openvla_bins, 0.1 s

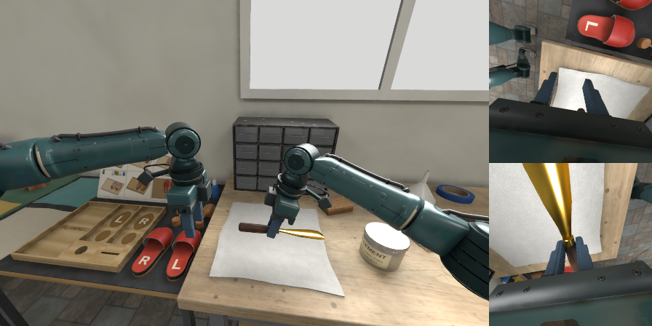R 71 172 507, -25 87 42, -12 40 -91, 19. L -119 146 463, 1 91 41, 12 -40 91, 45. Base. Camera 466, 0 -92 -40

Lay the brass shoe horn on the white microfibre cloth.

123 141 134 128 128 129 1 130 133 128 129 128 128 104 128 128 128
